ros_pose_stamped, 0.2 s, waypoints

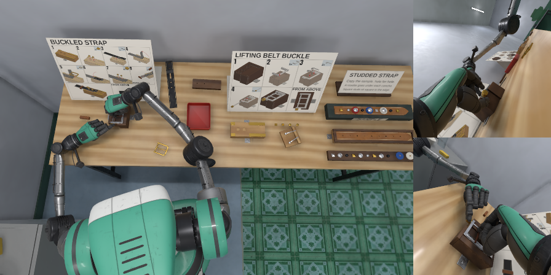R 601 136 65, -1 25 -97, -3 97 25, 0, tips 21 44 80, 17 50 125, 6 43 74, -10 40 66, -22 39 60. L 559 168 49, 50 -71 -49, 11 62 -78, 13, tips 15 -28 124, 16 -67 126, 7 -45 65, -10 -42 58, -22 -41 53. Base. Camera 121 -187 1149, 28 -5 -96, -17 -99 1
right_pose: {position: {x: 0.6011, y: 0.1363, z: 0.0649}, orientation: {x: 0.015, y: -0.992, z: -0.128, w: 0.002}}
right_gripper: {position: 0.0000}
right_thumb: {thumb_x: 0.0207, thumb_y: 0.0442, thumb_z: 0.0801}
right_index: {index_x: 0.0169, index_y: 0.0496, index_z: 0.1250}
right_middle: {middle_x: 0.0061, middle_y: 0.0434, middle_z: 0.0744}
right_ring: {ring_x: -0.0095, ring_y: 0.0404, ring_z: 0.0664}
right_little: {little_x: -0.0222, little_y: 0.0388, little_z: 0.0598}
left_pose: {position: {x: 0.5587, y: 0.1680, z: 0.0491}, orientation: {x: -0.063, y: 0.862, z: -0.433, w: 0.255}}
left_gripper: {position: 0.0126}
left_thumb: {thumb_x: 0.0151, thumb_y: -0.0281, thumb_z: 0.1238}
left_index: {index_x: 0.0155, index_y: -0.0666, index_z: 0.1256}
left_middle: {middle_x: 0.0067, middle_y: -0.0447, middle_z: 0.0647}
left_ring: {ring_x: -0.0100, ring_y: -0.0415, ring_z: 0.0582}
left_little: {little_x: -0.0220, little_y: -0.0413, little_z: 0.0526}
base: {forward: 0.0000, left: 0.0000, turn_left: 0.000}

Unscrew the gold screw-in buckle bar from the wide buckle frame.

right_pose: {position: {x: 0.6022, y: 0.1356, z: 0.0629}, orientation: {x: 0.014, y: -0.992, z: -0.127, w: 0.002}}
right_thumb: {thumb_x: 0.0207, thumb_y: 0.0443, thumb_z: 0.0800}
right_index: {index_x: 0.0159, index_y: 0.0528, index_z: 0.1251}
right_middle: {middle_x: 0.0061, middle_y: 0.0431, middle_z: 0.0752}
right_ring: {ring_x: -0.0095, ring_y: 0.0404, ring_z: 0.0663}
right_little: {little_x: -0.0217, little_y: 0.0381, little_z: 0.0602}
left_pose: {position: {x: 0.5593, y: 0.1680, z: 0.0489}, orientation: {x: -0.064, y: 0.862, z: -0.433, w: 0.255}}
left_gripper: {position: 0.0141}
left_thumb: {thumb_x: 0.0151, thumb_y: -0.0261, thumb_z: 0.1248}
left_index: {index_x: 0.0155, index_y: -0.0674, index_z: 0.1256}
left_middle: {middle_x: 0.0067, middle_y: -0.0447, middle_z: 0.0698}
left_ring: {ring_x: -0.0101, ring_y: -0.0406, ring_z: 0.0611}
left_little: {little_x: -0.0220, little_y: -0.0403, little_z: 0.0566}
base: {forward: -0.0001, left: 0.0000, turn_left: 0.000}
